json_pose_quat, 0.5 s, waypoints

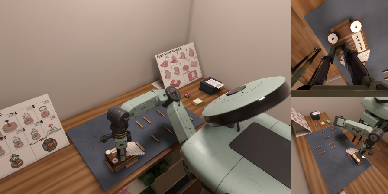R 493 231 911, 0 0 -100, 89 -46 0, 25. Base. Camera -26 522 1685, 62 -51 -60, -64 -77 1
{"arm": {"position": [0.493, 0.231, 0.911], "rotation": [0.001, 0.856, 0.518, 0.002], "gripper": 0.025}, "base": [0.000, 0.000, 0.000]}

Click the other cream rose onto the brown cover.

{"arm": {"position": [0.505, 0.210, 0.933], "rotation": [0.002, 0.848, 0.530, 0.001], "gripper": 0.030}}
